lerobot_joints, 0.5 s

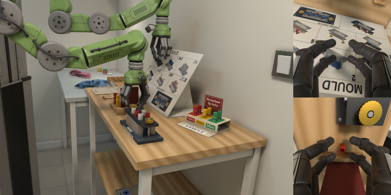R joints -33 0 36 70 130 134 -50, 447 37 53, 0 0 -100, -84 -55 0, 28, tips 18 -22 147, 18 22 147, -18 22 147, -18 -22 147. L joints 11 -3 82 39 105 165 44, 524 282 234, 0 0 -100, -65 76 0, 23, tips 18 19 147, 18 -20 146, -18 -19 146, -18 19 146. Torso joints 832. Base. Camera 601 -901 346, -11 96 -26, 99 12 4
{"right_j1.pos": -32.7, "right_j2.pos": -0.2, "right_j3.pos": 36.5, "right_j4.pos": 69.6, "right_j5.pos": 130.5, "right_j6.pos": 133.8, "right_j7.pos": -50.0, "right_grip.pos": 22, "right_thumb_x.pos": 18.3, "right_thumb_y.pos": -22.3, "right_thumb_z.pos": 146.6, "right_index_x.pos": 18.4, "right_index_y.pos": 21.7, "right_index_z.pos": 146.5, "right_middle_x.pos": -18.4, "right_middle_y.pos": 21.6, "right_middle_z.pos": 146.7, "right_ring_x.pos": -18.4, "right_ring_y.pos": -21.8, "right_ring_z.pos": 146.6, "left_j1.pos": 10.8, "left_j2.pos": -2.9, "left_j3.pos": 81.9, "left_j4.pos": 39.3, "left_j5.pos": 104.8, "left_j6.pos": 165.1, "left_j7.pos": 44.2, "left_grip.pos": 18, "left_thumb_x.pos": 18.2, "left_thumb_y.pos": 19.3, "left_thumb_z.pos": 146.5, "left_index_x.pos": 18.4, "left_index_y.pos": -19.6, "left_index_z.pos": 146.2, "left_middle_x.pos": -18.4, "left_middle_y.pos": -19.2, "left_middle_z.pos": 146.5, "left_ring_x.pos": -18.4, "left_ring_y.pos": 19.3, "left_ring_z.pos": 146.3, "t1.pos": 832.4, "forward.pos": 0.0, "left.pos": 0.0, "turn_left.pos": 0.0}

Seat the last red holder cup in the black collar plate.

{"right_j1.pos": -32.7, "right_j2.pos": 0.5, "right_j3.pos": 34.9, "right_j4.pos": 70.4, "right_j5.pos": 130.6, "right_j6.pos": 133.6, "right_j7.pos": -49.8, "right_grip.pos": 23, "right_thumb_x.pos": 18.3, "right_thumb_y.pos": -22.4, "right_thumb_z.pos": 146.7, "right_index_x.pos": 18.4, "right_index_y.pos": 22.5, "right_index_z.pos": 146.4, "right_middle_x.pos": -18.4, "right_middle_y.pos": 22.0, "right_middle_z.pos": 146.8, "right_ring_x.pos": -18.4, "right_ring_y.pos": -21.7, "right_ring_z.pos": 146.8, "left_j1.pos": 10.7, "left_j2.pos": -2.7, "left_j3.pos": 84.4, "left_j4.pos": 36.7, "left_j5.pos": 104.7, "left_j6.pos": 165.1, "left_j7.pos": 44.3, "left_grip.pos": 18, "left_thumb_x.pos": 18.2, "left_thumb_y.pos": 18.7, "left_thumb_z.pos": 146.5, "left_index_x.pos": 18.4, "left_index_y.pos": -19.8, "left_index_z.pos": 146.2, "left_middle_x.pos": -18.4, "left_middle_y.pos": -18.9, "left_middle_z.pos": 146.7, "left_ring_x.pos": -18.4, "left_ring_y.pos": 18.9, "left_ring_z.pos": 146.4, "t1.pos": 824.4, "forward.pos": -0.1, "left.pos": -0.1, "turn_left.pos": 0.0}
